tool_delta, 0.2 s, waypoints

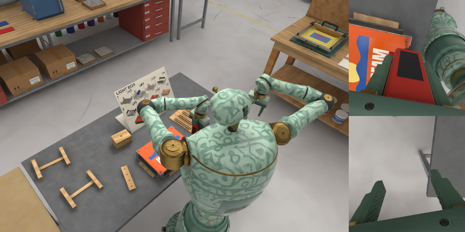R 502 995 986, 0 100 -1, -86 0 51, 66. L 189 1090 917, -1 100 -1, 69 0 -72, 42. Base. Camera 1305, 4 73 68, 100 -5 0

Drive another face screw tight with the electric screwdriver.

R499501500 L500500498500501500490 B500500500
